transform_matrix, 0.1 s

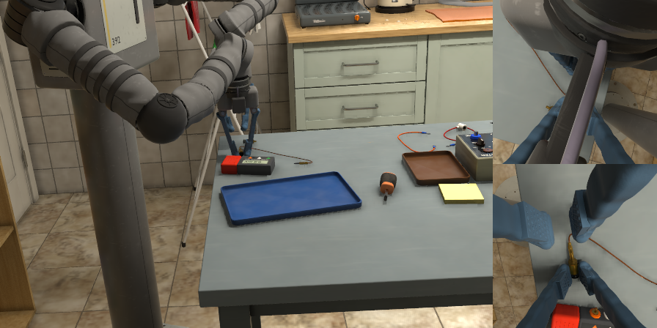R 372 27 13, 0 0 -100, 89 45 0, 11. L 338 93 55, 17 -31 -93, -88 -47 0, 17. Camera 948 -1317 582, -36 85 -38, 93 36 -7
right matrix: -0.453 0.892 -0.001 0.372 0.892 0.453 0.003 0.027 0.003 0.001 -1.000 0.013; gripper: 0.011
left matrix: 0.439 -0.883 0.169 0.338 -0.825 -0.470 -0.314 0.093 0.356 -0.001 -0.934 0.055; gripper: 0.017

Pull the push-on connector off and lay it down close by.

right matrix: -0.452 0.892 -0.026 0.373 0.890 0.453 0.059 0.027 0.064 0.004 -0.998 0.014; gripper: 0.000
left matrix: 0.439 -0.883 0.169 0.340 -0.825 -0.470 -0.314 0.088 0.356 -0.001 -0.934 0.056
